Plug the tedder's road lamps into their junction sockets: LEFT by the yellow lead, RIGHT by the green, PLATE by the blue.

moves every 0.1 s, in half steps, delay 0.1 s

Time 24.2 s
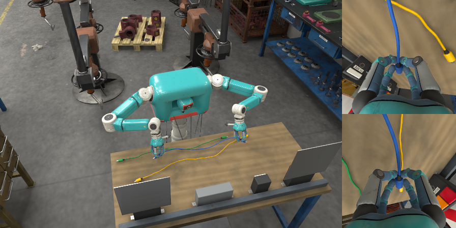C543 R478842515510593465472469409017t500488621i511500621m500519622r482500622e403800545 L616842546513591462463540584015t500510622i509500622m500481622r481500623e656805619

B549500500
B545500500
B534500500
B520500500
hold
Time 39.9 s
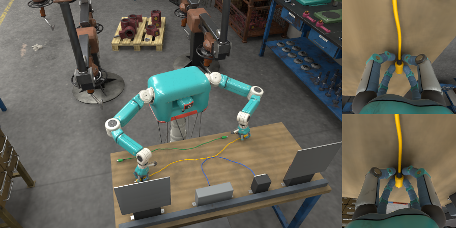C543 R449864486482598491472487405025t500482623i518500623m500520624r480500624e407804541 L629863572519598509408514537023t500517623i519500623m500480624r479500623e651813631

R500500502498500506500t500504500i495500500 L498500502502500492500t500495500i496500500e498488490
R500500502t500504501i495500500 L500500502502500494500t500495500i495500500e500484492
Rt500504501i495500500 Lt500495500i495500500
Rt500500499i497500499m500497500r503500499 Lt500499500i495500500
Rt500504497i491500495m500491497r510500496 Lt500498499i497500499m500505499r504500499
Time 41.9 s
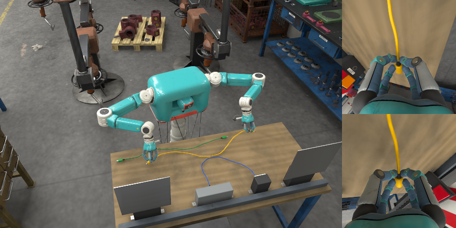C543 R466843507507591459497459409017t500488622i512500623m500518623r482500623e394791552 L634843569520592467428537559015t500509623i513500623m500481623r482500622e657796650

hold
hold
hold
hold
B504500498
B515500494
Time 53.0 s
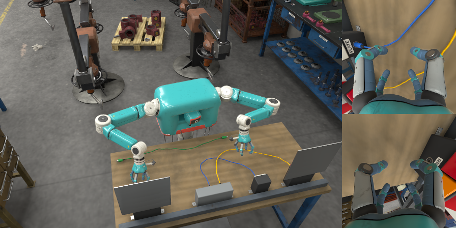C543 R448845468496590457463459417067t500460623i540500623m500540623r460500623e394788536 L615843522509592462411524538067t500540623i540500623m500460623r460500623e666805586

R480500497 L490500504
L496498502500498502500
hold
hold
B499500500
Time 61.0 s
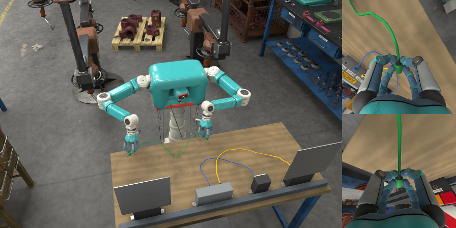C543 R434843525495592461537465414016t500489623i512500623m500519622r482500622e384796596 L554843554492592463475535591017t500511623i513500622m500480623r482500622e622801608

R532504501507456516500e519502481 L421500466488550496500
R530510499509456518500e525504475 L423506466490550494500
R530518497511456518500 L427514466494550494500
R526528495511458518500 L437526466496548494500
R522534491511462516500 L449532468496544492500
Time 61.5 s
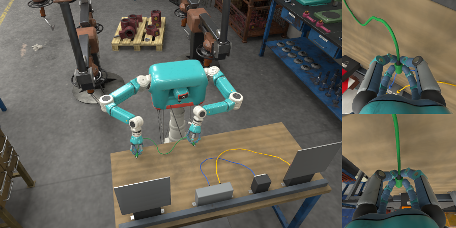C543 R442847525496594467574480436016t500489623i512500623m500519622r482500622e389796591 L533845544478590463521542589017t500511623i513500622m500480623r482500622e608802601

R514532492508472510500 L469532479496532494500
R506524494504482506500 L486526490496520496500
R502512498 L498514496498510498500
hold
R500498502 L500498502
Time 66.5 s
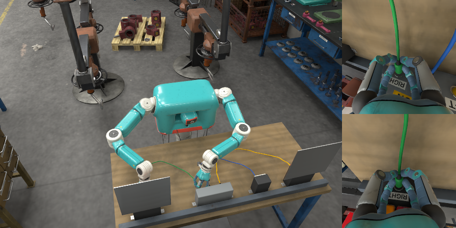C543 R459855447496596472587490451016t500489623i512500623m500519622r482500622e414802516 L542854463474590466542543580017t500511623i513500622m500480622r482500622e606807531

Rt500510495i485500492m500485494r515500493 L502496496t500491495i486500493m500514494r513500494
Rt500511494i484500491m500485493r516500492 Lt500489494i485500492m500515493r515500493
R500498496498500500500t500513492i481500488m500481490r519500490 Lt500487492i481500489m500519490r518500490
R502498492496498500500t500519487i473500480m500472482r528500482 L502498492498500500500t500481487i473500481m500527483r527500483
R502500488t500520486i471500479m500471481r529500481 L504498488496500500500t500480487i472500480m500529482r528500482
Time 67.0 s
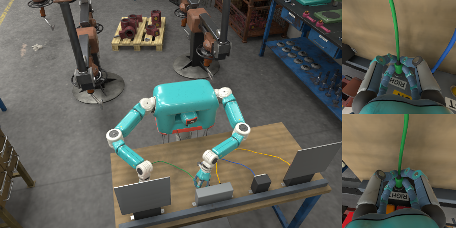C543 R459854446496595470587489452015t500490622i512500622m500518622r482500622e414802516 L542854462474590466542543580015t500510622i512500622m500481622r482500622e606807531

R502502486496500498500 L504498484494498498500t500480487
R504502484494500498500 L507500480494498498500i472500480
R505502480492500498500 L507500478494498500500
R505502476492498498500 L509500474494498500500
R505500472 L511500470494498500500
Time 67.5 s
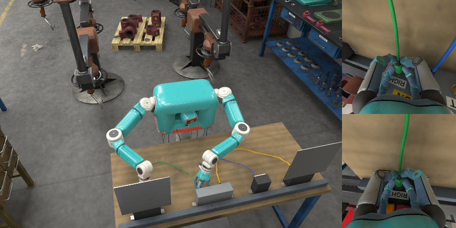C543 R460855445496594466587486453015t500490622i511500622m500518622r482500622e414802516 L542854461475589463542545579015t500510622i512500622m500482622r483500622e606807531

R505500476 L511500472
L511498474
hold
hold
R502498490t500515490i476500483m500475484r526500484 L504498490t500485490i477500484m500524485r524500485
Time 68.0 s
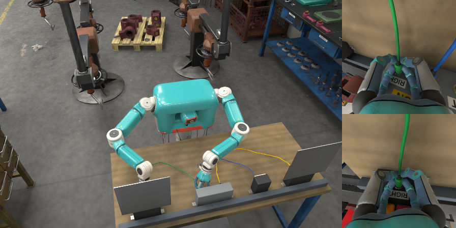C543 R460855445497594466587486453015t500490622i511500622m500518622r482500622e414803516 L542854460475589462542546578015t500510622i512500622m500482622r483500622e605807531

R500498500t500498498i496500495m500492495r508500495 L500498502t500503497i496500495m500507495r507500495
R500498504t500479501i521500501m500515500r485500500 L500498504t500520501i521500501m500485501r484500501
Rt500474502i529500502m500523501r476500501 Lt500531501i530500501m500477501r476500501
Rt500473502i533500501m500527501r473500501 Lt500530502i533500502m500474502r473500502
R500492502t500483501i519500501m500517501r475500500 L500494506t500517501i519500501m500483501r483500501
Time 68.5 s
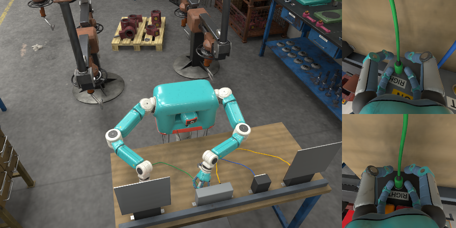C543 R460855445497594465587485453048t500470623i529500623m500531623r471500623e412803517 L542854460475588460541547578050t500532623i530500623m500468623r469500623e607807532

R498482512i508500500m500507500r479500499 L502484514500500498500t500506500i507500500r489500500
R495466526498500500500t500497500m500501500r482500498 L503472530r493500500
R488448554496502498500m500499500r486500498 L494452558498502496500t500499500m500499500r497500500e532466505
R484434578494502496500r494500499 L488434580496504492500m500501500r501500500e526456503
R479432585494502496500r506500501 L481430585496504490500e518452503
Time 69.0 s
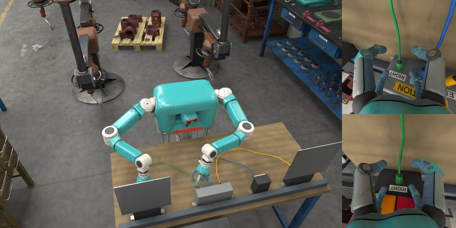C543 R458845456498593462586482453070t500458623i542500623m500542623r447500621e404797523 L541844472478589459544546577072t500542623i542500623m500457623r456500623e613801532

R480440577494504496500r510500502 L480438575496504488500m500502500e504456500
R484456556494504496500r510500502 L484454554498504490500r502500500
R491470534 L489468534500504494500m500501500
R495486518500500498500 L493486518500502498500r501500500
Rr502500500
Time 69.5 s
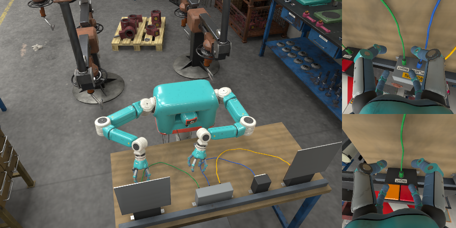C543 R454835469500591458585478452070t500458623i542500623m500542623r457500623e395791532 L537834485483589458549544575070t500541623i542500623m500458623r458500623e613793532

L500498500
hold
hold
hold
hold
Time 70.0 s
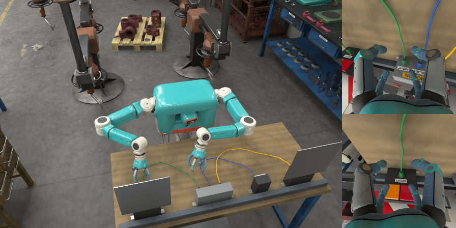C543 R454835469500591459585478452070t500458623i542500623m500542623r458500623e395791532 L537834484483589458549544575070t500541623i542500623m500458623r458500623e613793532

hold
hold
R500496502
hold
hold
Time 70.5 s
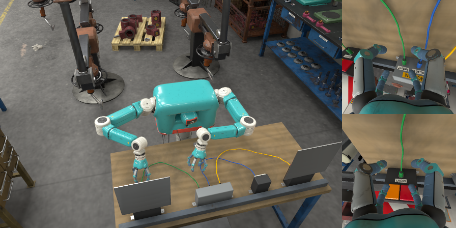C543 R454835469500591459585478452070t500458623i542500623m500542623r458500623e395791532 L537834484483589458549544575070t500541623i542500623m500458623r458500623e613793532

hold
hold
hold
hold
hold
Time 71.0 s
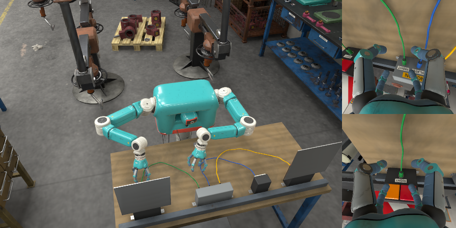C543 R454835469500591459585478452070t500458623i542500623m500542623r458500623e395791532 L537834484483589458549544575070t500541623i542500623m500458623r458500623e613793532

hold
hold
hold
hold
hold
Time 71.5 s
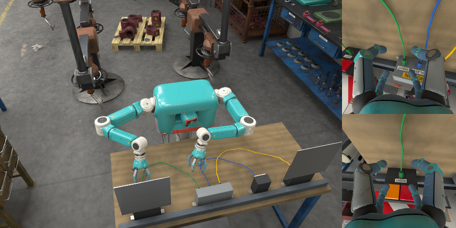C543 R454835469500591459585478452070t500458623i542500623m500542623r458500623e395791532 L537834484483589458549544575070t500541623i542500623m500458623r458500623e613793532

done
